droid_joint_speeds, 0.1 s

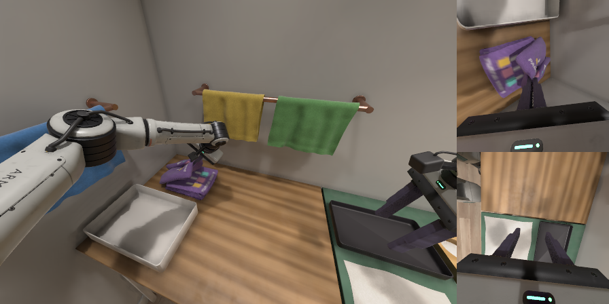R joints 114 72 -103 117 -81 89 -36, 407 -317 1013, 10 7 -99, 98 -17 9, 69. L joints 96 17 -114 65 65 -83 39, 663 259 935, 37 53 -76, 13 78 61, 4. Torso joints 372. Base. Head 10 35. Camera 157 15 1358, 81 14 -57, 18 -98 0

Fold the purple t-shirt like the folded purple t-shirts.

[0.00, 0.00, 0.00, -0.01, 0.00, 0.00, -0.01, 0.46, -0.09, -0.12, -0.05, -0.06, -0.08, -0.02, 0.10, 1.00, 0.000, 0.000, 0.000, 0.00, 0.00, 0.00]
